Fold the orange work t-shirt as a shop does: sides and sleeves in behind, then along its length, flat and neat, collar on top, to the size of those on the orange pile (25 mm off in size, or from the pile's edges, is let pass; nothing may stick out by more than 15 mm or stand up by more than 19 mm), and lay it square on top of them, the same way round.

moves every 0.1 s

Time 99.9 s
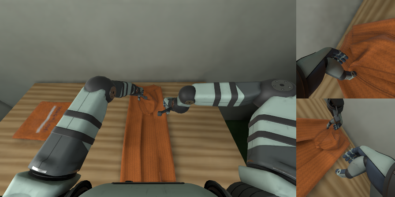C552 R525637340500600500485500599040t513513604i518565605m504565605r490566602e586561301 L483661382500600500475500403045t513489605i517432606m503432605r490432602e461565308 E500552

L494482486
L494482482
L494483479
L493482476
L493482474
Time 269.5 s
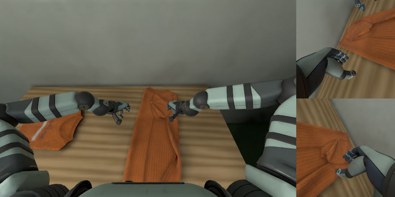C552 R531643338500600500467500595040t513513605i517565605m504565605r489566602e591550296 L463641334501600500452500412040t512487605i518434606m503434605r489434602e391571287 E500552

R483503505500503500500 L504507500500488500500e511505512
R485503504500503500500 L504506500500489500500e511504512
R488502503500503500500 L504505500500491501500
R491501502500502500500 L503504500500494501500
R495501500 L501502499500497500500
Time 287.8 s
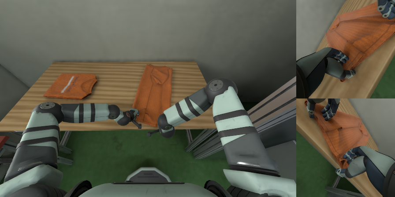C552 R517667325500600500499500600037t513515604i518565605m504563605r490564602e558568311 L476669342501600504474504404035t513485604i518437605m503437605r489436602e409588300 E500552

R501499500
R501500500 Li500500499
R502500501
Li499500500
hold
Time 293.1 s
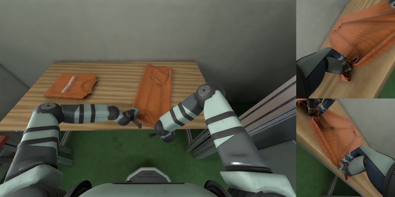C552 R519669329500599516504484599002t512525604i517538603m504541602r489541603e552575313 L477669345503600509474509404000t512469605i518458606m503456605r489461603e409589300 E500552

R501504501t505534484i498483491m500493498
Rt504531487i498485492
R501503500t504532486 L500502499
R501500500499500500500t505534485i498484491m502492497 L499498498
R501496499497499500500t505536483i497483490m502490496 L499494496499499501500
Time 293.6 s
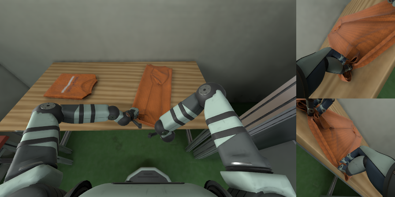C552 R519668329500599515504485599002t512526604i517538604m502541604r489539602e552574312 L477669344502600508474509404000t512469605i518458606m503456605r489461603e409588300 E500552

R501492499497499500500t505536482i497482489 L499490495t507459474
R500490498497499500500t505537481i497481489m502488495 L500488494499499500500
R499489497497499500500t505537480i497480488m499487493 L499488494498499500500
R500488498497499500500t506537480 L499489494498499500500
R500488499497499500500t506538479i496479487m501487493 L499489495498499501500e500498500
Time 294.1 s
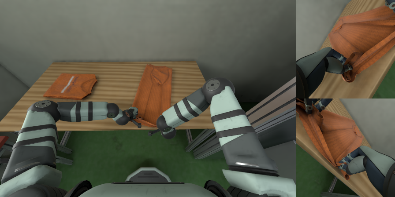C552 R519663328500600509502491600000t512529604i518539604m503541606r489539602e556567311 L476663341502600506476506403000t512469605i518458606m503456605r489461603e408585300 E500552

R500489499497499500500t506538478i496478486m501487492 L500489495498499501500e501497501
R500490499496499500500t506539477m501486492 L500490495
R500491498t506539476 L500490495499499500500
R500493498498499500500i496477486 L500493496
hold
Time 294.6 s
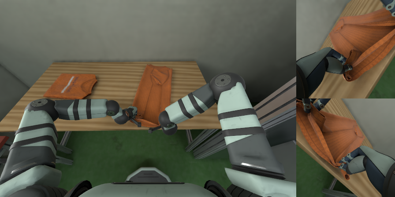C552 R519659328500600504500496600000t512530604i518539604m503541606r489539602e559562310 L476659339501600503477504403000t512469605i518458606m503456605r489461603e408583300 E500552

hold
hold
hold
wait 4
R500503498500501500500e502507501 L500503499
R500507498e500511502 L500507499
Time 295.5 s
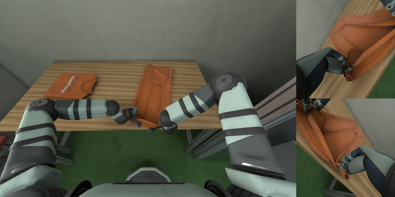C552 R519660328500600503500497600000t512529604i518539604m503541606r489539602e559563310 L476659339501600503477503403000t512469605i518458606m503456605r489461603e408583300 E500552

R500509498 L500509499501500500500
R500508498 L501509499501501500500
R500508497501501500500 L501508498501501500500
R500509497 L500508498
R500508498 L500508499
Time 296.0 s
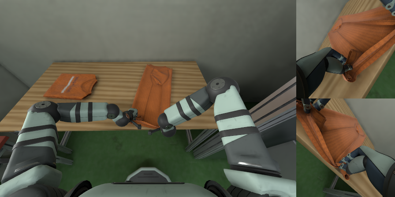C552 R519664327501600504502496600000t512529604i518539604m503541606r489539602e558567311 L476665338501600504476505403000t512469605i518458606m503456605r489461603e408586299 E500552

R500507498 L501508500
R500505498 L501505499501501500500
hold
R501500498500501500500
hold
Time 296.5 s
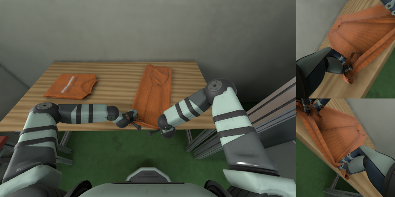C552 R519667327501600504502496600000t512529604i518539604m503541606r489539602e557569311 L476667339501600505475505403000t512469605i518458606m503456605r489461603e408587299 E500552

hold
R500500499
hold
Lt507460475i497524486
L500499497t504473486i499513494m501504497r500493501
L500499496t501498497i500493500m501489500r499485501
L499500496t501515500i501482501m501485500r500476500
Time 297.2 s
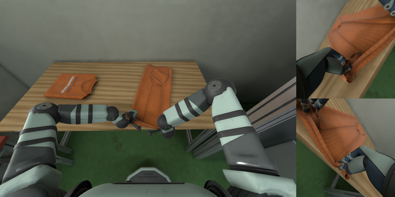C552 R519667327501600504502496600000t512529604i518539604m503541606r489539602e557569311 L476667338501600505475506403004t512468604i516453606m503450605r488451603e408587299 E500552

L499500496t502519500i503479499m500481500r500482499
L500499496t500518501m500488500r501490499
L500499496t500508500i501493499r501496499
L500499495t500502500i500499500m500499500
L499499495t500499500
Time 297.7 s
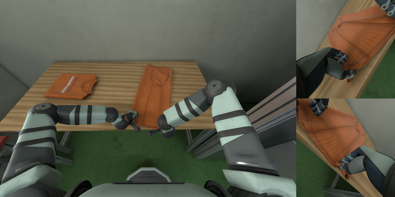C552 R519667327501600504502496600000t512529604i518539604m503541606r489539602e557569311 L475667336501600505475505403038t513486604i518435605m504436605r489436602e407587298 E500552

L499499496r500499500
L499498496
L500498496
L500498496
L500497496
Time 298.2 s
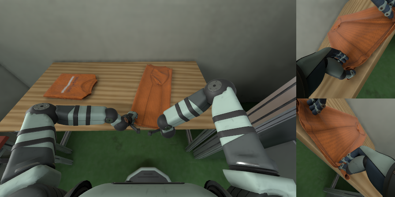C552 R519667327501600504502496600000t512529604i518539604m503541606r489539602e557569311 L475666334501600505475505403037t513485604i518436605m504436605r489435602e406587298 E500552

L499497496
hold
hold
L501500498
L502500497501500500500e498505499
L502501496502500499500
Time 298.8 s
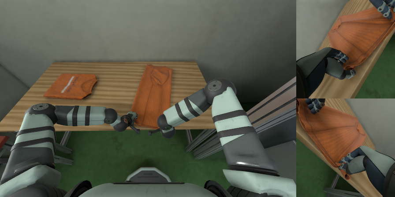C552 R519667327500600504502496600000t512529604i518539604m503541606r489539602e557569311 L475666333501600506475506403037t513485604i518436605m504436605r489435602e405587297 E500552

L502501497503500499500
L501501497504500499500
L501502498
L500504499
L501504499501500500500
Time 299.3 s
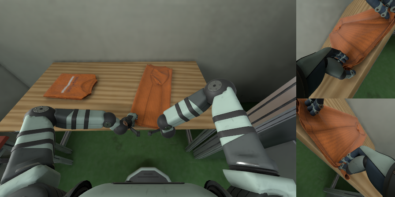C552 R519667327501600504502496600000t512529604i518539604m503541606r489539602e557569311 L475667333503599510475510404037t513485604i518436605m504436605r489435602e404589296 E500552

L501504499
L500505499501500500500
L500505499
L500503499
hold
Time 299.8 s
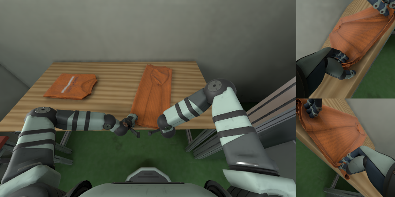C552 R519667327501600504502496600000t512529604i518539604m503541606r489539602e557569312 L475669333503599511476512404037t513485604i518436605m504436605r489435602e404590296 E500552

hold
L501502500t500497500i500503500m500503500r500503500
L501502501501500500500t500495500i500505500m500505500r500505500
L501502501t500495500r500505500
L501502502i500505500m500505500r500505500
L501502503t500495500i500504500m500505500r500505500
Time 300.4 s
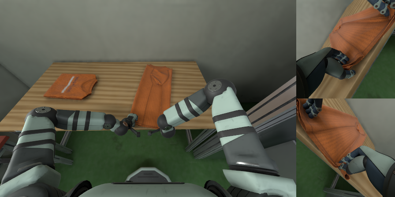C552 R519667328501600504502496600000t512530604i518539604m503541606r489539602e557569312 L475669333503599512475512404032t512485605i518440605m504440605r489440602e405590297 E500552

Li500505500m500505500r500505500
L501502502t500494500i500505500m500505500r500505500
L501502502t500494500i500505500m500505500r500505500
L501502502t501493500i500505500m500505500r500505500
L501502502500500500500t500493500i500505500m500505500r500505500
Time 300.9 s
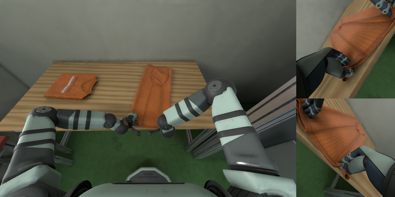C552 R519667327501600504502496600000t512530604i518539604m503541606r489539602e557569312 L476669335503599512476512404020t512481605i518448605m504448605r489449602e405590297 E500552

L501501502t500493500i500505500m500505500r500505500
L501501501t500492500i500506500m500505500r500505500
L501501500t500492500i500506500m500505500r500505500
Lt500492499i500506499m500505499r500505500
Lt500492499i500507498m500506499r500506500
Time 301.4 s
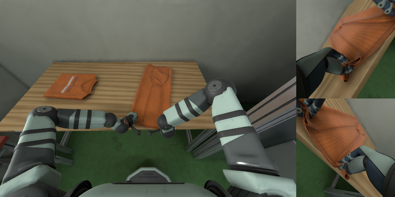C552 R519667327500600504502496600000t512530604i518539604m503541606r489539602e557569311 L476669336503599512476512404004t512472605i518455606m503455606r489456602e405590297 E500552

Lt501492499i500506498r500505500
Lt501497499m500505500
Lt501494499i499502500m500502500
Lt502479492i498510496m500505497
L500502498t505464483i498518491m501509494
Lt507456473i498525486m501513492
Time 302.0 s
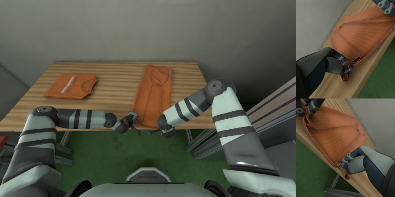C552 R519667327500600504502496600000t512530604i518539604m503541606r489539602e557569312 L476669336503599512476512404000t512470605i517457606m503457605r489461603e405590297 E500552

hold
hold
R500495499 L500496498499500500500
R500491499500499500500 L500490497498500501500
R501489498 L500486497497499501500
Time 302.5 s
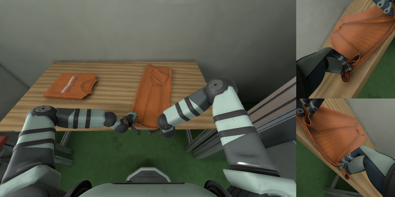C552 R519665327501600504502496600000t512530604i518539604m503541606r489539602e557568311 L476668335503599510476511404000t512469605i517457606m505457606r489461603e405589297 E500552

R501489497 L500484497497499501500e501495502
R500489498 L500484497497500501500
R499489498 L500485497497500501500
R500489498500499500500 L500486498497499501500
R500490498 L499487498497499501500
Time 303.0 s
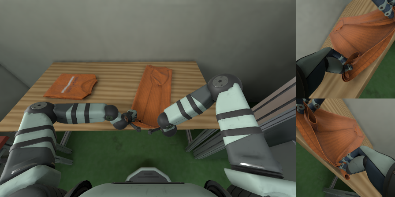C552 R519659327501600504501496600000t512530604i518539605m503541606r489539602e558563311 L475660334502600505477505403000t512469605i517457606m505457606r489461603e407585298 E500552

R500494498 L500491498
R500497498
L500499499
hold
hold
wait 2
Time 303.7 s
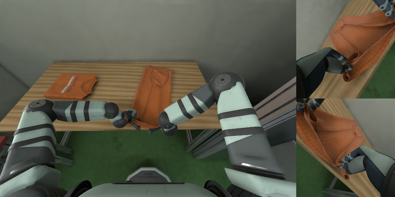C552 R519658326501600504500496600000t512530604i518539605m503541606r489539602e558562310 L475658334501600503477503403000t512469605i517457606m505457606r489461603e407583299 E500552

R500501497 L500501497502500500500
R500503495 L500503494504499499500
R499505493 L500505491506499498500
R499506491500499501500 L499507490508498498500
R499507490 L499508489509498498500
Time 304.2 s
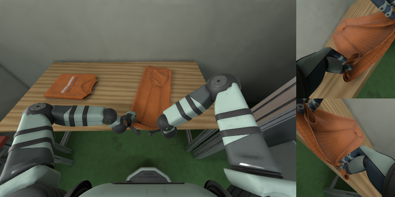C552 R518660324500600504500496600000t512530604i518539605m503541606r489539602e556564311 L475660331503599512479512403000t512469605i517457606m505457606r489461603e405587297 E500552

R499507490 L500508487509498498500
R499506491 L500507489508498498500
R500505491 L501507489507498498500
R500505492500499500500 L502507489507499498500
R500506492 L503509488506498498500
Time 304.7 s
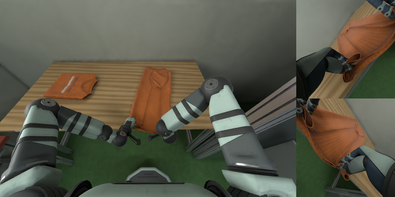C552 R518664320500600504499496600000t512530604i518539605m503541606r489539602e553567312 L476665326505596526482527405000t512469605i517457606m505457606r489461603e413580302 E500552

R500506492 L497507492507497499500
R500505493 L493505494507498499500
R500503494 L494502496506499499500e566494507
R499501495e494500500 L498502496504499500500e532505501
Le507505500
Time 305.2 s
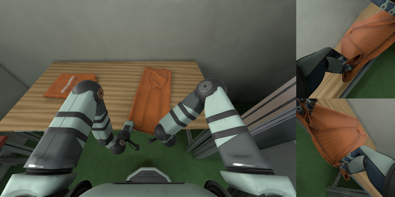C552 R517665317500600503499497600000t512530604i518539605m503541606r489539602e548569311 L473666324506593537485537409000t512469605i517457606m505457606r489461603e448571311 E500552

R499499499 L498500498
hold
hold
hold
L500499497t507459474i498525486
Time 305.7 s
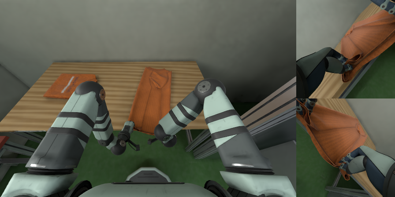C552 R517666317500600503499497600000t512530604i518539605m503541606r489539602e549569311 L474667324506593537485538409000t512469605i517457606m505457606r489461603e450572311 E500552

L499500496t504470484i499515492m499505495r499495500
Lt502495496i500495499m499490499r499486501
L500500496t501514499i500481500m499484500r498475501
L500499496t501519500i500482500m500485500r501484500
L499499496t500519501i500484499m500486500r502493498
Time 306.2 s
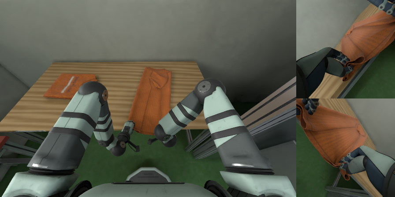C552 R517666317500600503499497600000t512530604i518539605m503541606r489539602e549569311 L474667323506593537485538409023t513478604i517442606m503442605r488440604e452572310 E500552

L499499497t500509500i500494499m500493500r502496498
L499500497t500502500
L499500496
L499499496
L500499496
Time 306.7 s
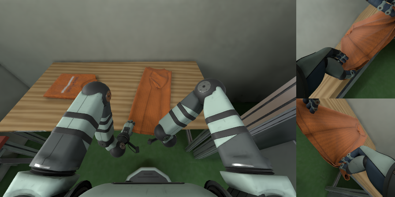C552 R517666317500600503499497600000t512530604i518539605m503541606r489539602e549569311 L473667321506593537485538409038t513486604i517435605m503436605r490436602e455572310 E500552

hold
L499500496
hold
hold
hold
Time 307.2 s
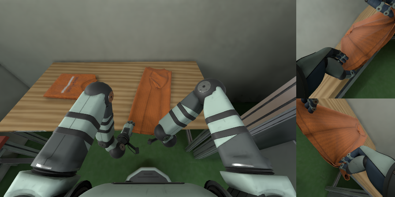C552 R517666317500600503499497600000t512530604i518539605m503541606r489539602e549569311 L473667320506593537485538409038t513486604i517435605m503436605r490436602e457572310 E500552

L499500495501500499500
L500500493503500499500
L501501492505500500500
L501503492506499500500e515513496
L500504495506500499500e508511497
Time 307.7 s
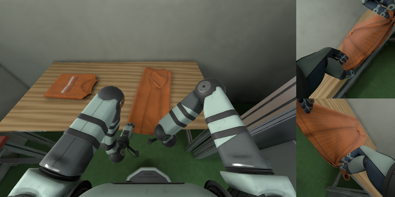C552 R517666317500600503499497600000t512530604i518539605m503541606r489539602e548569312 L473668318507590543485543411038t513486604i517435605m503436605r490436602e467575308 E500552

L500506497505500498500
L500507499504500499500
L500507499504500500500
L500505500e495507501
L500504501e490503503
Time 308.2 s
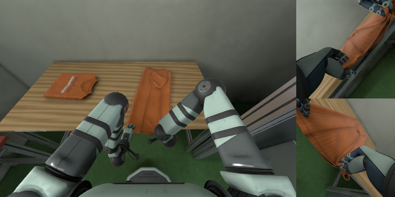C552 R517666317500600503499497600000t512530604i518539605m503541606r489539602e549569311 L473671318508587549486550415038t513486604i517435605m503436605r490436602e469582307 E500552

L500503501e490501503
L500501501e491498503
hold
hold
hold
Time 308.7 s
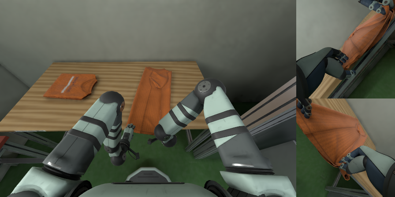C552 R517666317500600503499497600000t512530604i518539605m503541606r489539602e549569311 L474672319508587549486550415038t513486604i517435605m503436605r490436602e466581308 E500552

L500500499
Lt500498500i500501500m500501500r500501500
L500499500t500494500i500504500m500505500r500505500
L500498501
L500498501i500504500m500505500r500504500e493497502
L500498501t500496500i500504500m500505500r500504500e490496503
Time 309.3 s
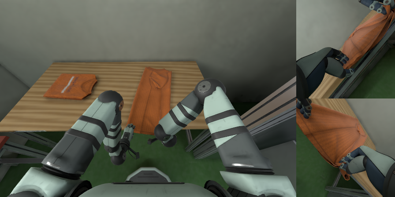C552 R517666317500600503499497600000t512530604i518539605m503541606r489539602e549569311 L474672319508587549486550415028t513480604i517439605m503440605r490440602e464581308 E500552

L501498501m500505500r500504500e492498502
L500498501t500496500i500503500m500505500r500504500e493497502
L500498501t500496500i500503501m500505500r500504500e494496502
L500498501i500503501m500505500r500504500e494496502
L501498501t499496500i500505500m500506500r500504500
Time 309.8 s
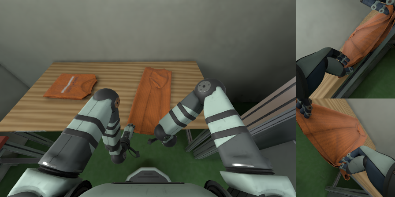C552 R517666317500600503499497600000t512530604i518539605m503541606r489539602e549569311 L474671321508587549486550415017t513475604i517445606m503447606r490447602e461579309 E500552

Lt499496500i500507500m500506500r500504500
L500499501t500496500i500506500m500506500r500504500
L500498501t500495500i500506500m500507499r500504500
L500498501t500495500i500507499m500507499r500505500
Lt500495500i500507499m500507499r500505500
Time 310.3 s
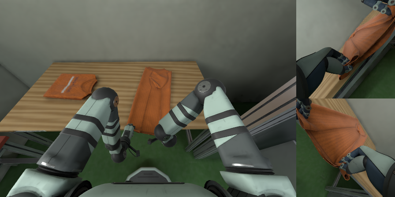C552 R517666317500600503499496600000t512530604i518539605m503541606r489539602e549569312 L474670321508587549486550415004t513470605i517453606m503454606r490454602e460578309 E500552

L500499500t500494500i500507499m500507499r500505500
Lt500493500i500507499m500504499r500505500
Lt500492499i500507498m501502498r500505500
Lt501486495i499509497m501507497r500504500
Lt503470487i498517493m501512495
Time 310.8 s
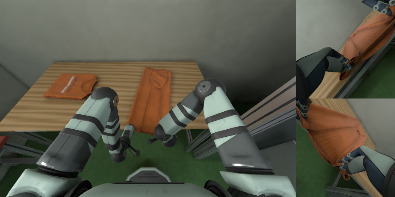C552 R517666317500600503499497600000t512530604i518539605m503541606r489539602e549569312 L474670322508587549486550415000t512469606i518457606m503456606r490460603e460578309 E500552

Lt506458475i497524487m501516492
Lt507455471i497526485m502516491
hold
hold
hold
R499495499e497495500 L500495500496500500500
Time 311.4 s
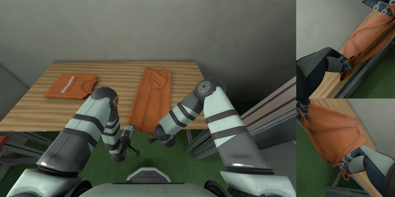C552 R517666317500600503499497600000t512530604i518539605m503541606r489539602e549569312 L474669322508587549486549414000t513467606i518456606m503459606r490461602e460578309 E500552

R500491499501500500500e493489499 L500489501492501501500
R500490499e492486498 L500487501491501502500
R500490498501500500500e491485497 L499486500491502502500
R499489498e492486497 L500486500491502501500
R500489499501500500500e494487497 L502486500491502501500
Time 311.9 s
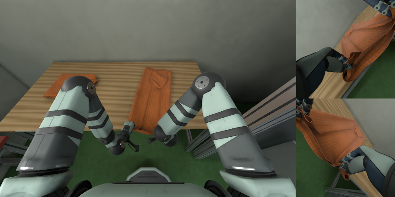C552 R517660317500600505499495600000t512530604i518539605m503541606r489539602e544562310 L474663322506594533483534407000t513467605i518455606m503459606r490461602e443566310 E500552

R500492498e497492498 L503489499493502501500
R499494498e497494498 L501491500495501500500
R500495499e498494498 L506493498496502499500
R501495499501500500500e497494498 L505493498496502500500
R502495499e498495498 L503492500497501501500t506458472
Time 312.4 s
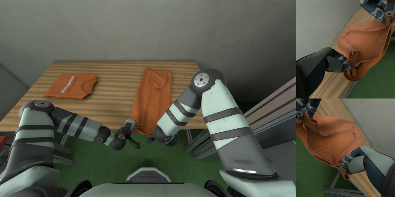C552 R518658317500600506499494600000t512530604i518539605m503541606r489539602e542558309 L477659321507597524480525405000t513467605i518455606m503459606r490461602e405583298 E500552

R501496498 L501492502498501501500e473546469
R500497498 L499492503498501500500e491535478
R502497499 L498493504498500501500e498534483
R502496499 L498495502497500502500e506531491
R501495499 L499494501497500501500e513525497
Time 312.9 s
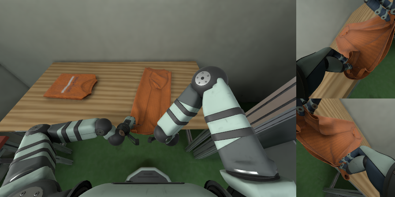C552 R518656317500600506499494600000t512530604i518539605m503541606r489539602e542556308 L475656322505598518479519404000t513467605i518455606m503459606r490461602e399604285 E500552

R500497499501500500500 L497495501498499501500e511518499
L498497500
hold
hold
hold
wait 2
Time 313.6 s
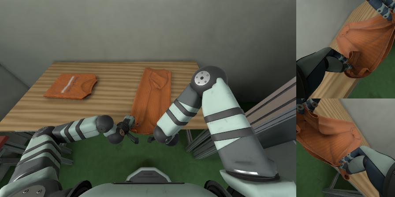C552 R518655317500600507499493600000t512530604i518539605m503541606r489539602e541555308 L474655322504599517479517404000t513467605i518455606m503459606r490461602e402609285 E500552

hold
L502499499
hold
hold
hold
R501499498
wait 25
R500502498 L502502497500502500500
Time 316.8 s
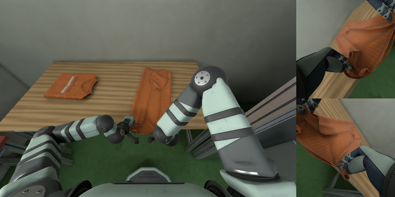C552 R518655317500600507499493600000t512530604i518539605m503541606r489539602e541555308 L474655322504599517479517404000t513467605i518455606m503459606r490461602e402609286 E500552

R500504498499500500500 L502505497500505500500
R500506498 L500507498500507500500e477491482
R500507497 L500507499500509500500
R500509497499500500500 L500508500501510500500
R500510497 L500509500501510499500
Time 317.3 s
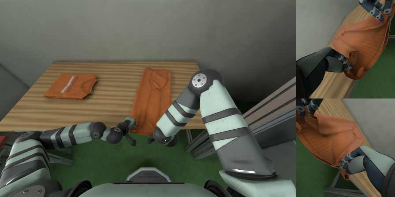C552 R518658317500600506498494600000t512530604i518539605m503541606r489539602e541558309 L475659322505599516468516407000t513467605i518455606m503459606r490461602e393605278 E500552

R500509497 L501510498503509498500
R500509497499500500500 L501510497506507497500
R500509497 L499509497507506496500
R500508497 L499508498507505496500
R500507497 L500506498506504497500
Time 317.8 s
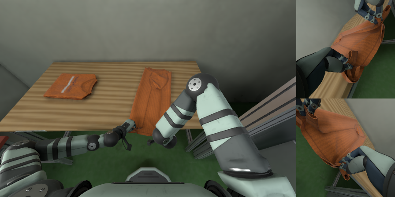C552 R517664316500600504499496600000t512530604i518539605m503541606r489539602e540563310 L474665322512597522456525414000t513467605i518455606m503459606r490461602e389607270 E500552

R501505498499500500500 L501504498504503498500
R501502499 L501502499503501499500
hold
hold
hold
hold
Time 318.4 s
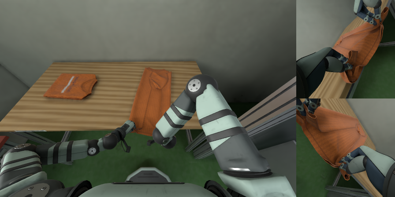C552 R517665316500600503499497600000t512530604i518539605m503541606r489539602e540564310 L474666321515595527454531417000t513467605i518455606m503459606r490461602e388609268 E500552

hold
L500499498t505459474i497526486m501513492r500499500
L500499497501501500500t502476487i498512494m500501497r499491501
L500499496502501499500t500507499i500490500m500485500r498478502
L499499496t499525500i500479500m500476500r499472500
L499499495502500499500t500528500i501479499m500479500r500480499
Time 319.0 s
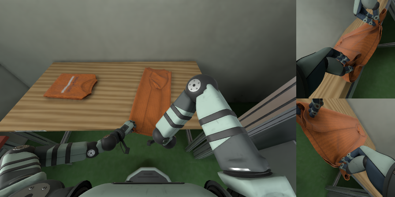C552 R517665316500600503498497600000t512530604i518539605m503541606r489539602e540564310 L474666320517594529454533418026t513479605i518441607m503441606r488437603e388609267 E500552

L499499495503500499500t500520499i500483498m500484499r502491498
L500499495503501498500t500507499i500492499r501495499
L500499495502501498500t500501500i500497500m500497500
L499499495502501499500
L499499495503501499500
